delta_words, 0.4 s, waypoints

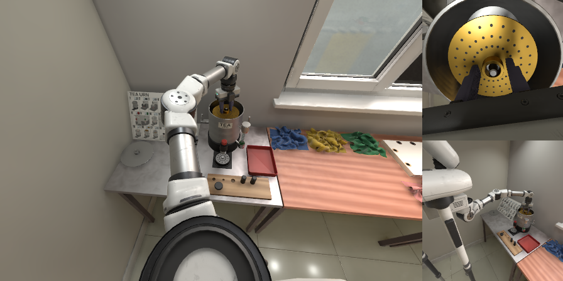R 79 489 659, 0 100 0, 91 0 42, 42. Base. Camera 744, 0 74 67, 100 0 0

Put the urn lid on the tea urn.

R left 21 up 42 near 1 tipaway 1
